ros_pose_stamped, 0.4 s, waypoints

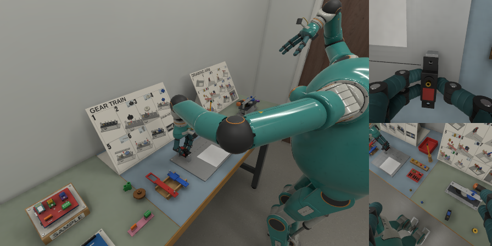R 286 -199 407, 45 44 -78, 61 -79 -9, 126, tips 0 -75 146, 12 74 147, -12 74 147. L 475 404 56, 1 -9 -100, -1 100 -9, 14, tips 0 14 145, 12 -16 146, -12 -16 146. Base. Camera 31 897 589, 57 -64 -51, -76 -65 -2
right_pose: {position: {x: 0.2864, y: -0.1987, z: 0.4070}, orientation: {x: -0.897, y: -0.289, z: -0.299, w: 0.148}}
right_gripper: {position: 0.1261}
right_thumb: {thumb_x: 0.0000, thumb_y: -0.0749, thumb_z: 0.1456}
right_index: {index_x: 0.0115, index_y: 0.0736, index_z: 0.1467}
right_middle: {middle_x: -0.0115, middle_y: 0.0736, middle_z: 0.1467}
left_pose: {position: {x: 0.4747, y: 0.4040, z: 0.0560}, orientation: {x: -0.004, y: 0.999, z: -0.043, w: 0.004}}
left_gripper: {position: 0.0136}
left_thumb: {thumb_x: 0.0000, thumb_y: 0.0144, thumb_z: 0.1447}
left_index: {index_x: 0.0115, index_y: -0.0161, index_z: 0.1463}
left_middle: {middle_x: -0.0115, middle_y: -0.0164, middle_z: 0.1459}
base: {forward: 0.0000, left: 0.0000, turn_left: 0.000}

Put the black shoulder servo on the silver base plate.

right_pose: {position: {x: 0.2864, y: -0.1988, z: 0.4070}, orientation: {x: -0.897, y: -0.289, z: -0.299, w: 0.148}}
left_pose: {position: {x: 0.4748, y: 0.4038, z: 0.0452}, orientation: {x: -0.005, y: 0.999, z: -0.043, w: 0.004}}
left_gripper: {position: 0.0000}
left_thumb: {thumb_x: 0.0000, thumb_y: -0.0140, thumb_z: 0.1292}
left_index: {index_x: 0.0115, index_y: 0.0078, index_z: 0.1353}
left_middle: {middle_x: -0.0115, middle_y: 0.0065, middle_z: 0.1359}
